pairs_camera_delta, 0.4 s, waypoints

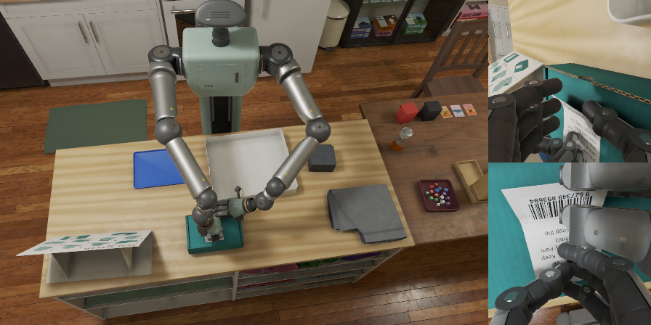R -127 300 1543, 10 48 87, 98 -17 -2, 0, tips 0 -5 143, 23 -2 144, 0 7 147, -23 -2 144. L -117 220 1571, -84 29 45, 54 40 74, 21, tips 0 23 144, 23 -17 147, 0 -17 147, -23 -17 146. Base. Camera 1584, 4 -49 -87

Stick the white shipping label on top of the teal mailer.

R: position x=-1 y=+3 z=+9 rotation rx=+0.5 ry=-0.3 rz=+0.1 thumb thumb_x=+0 thumb_y=+8 thumb_z=-4 index index_x=+0 index_y=+0 index_z=+0 middle middle_x=+0 middle_y=-10 middle_z=-3 ring ring_x=+0 ring_y=+0 ring_z=+0 | L: position x=+1 y=-8 z=-1 rotation rx=+0.1 ry=+0.0 rz=-0.1 grip=+1 thumb thumb_x=+0 thumb_y=+0 thumb_z=+1 index index_x=+0 index_y=+0 index_z=+1 middle middle_x=+0 middle_y=+0 middle_z=+0 ring ring_x=+0 ring_y=+0 ring_z=+0 | base forward=+0 left=+0 turn_left=+0.0
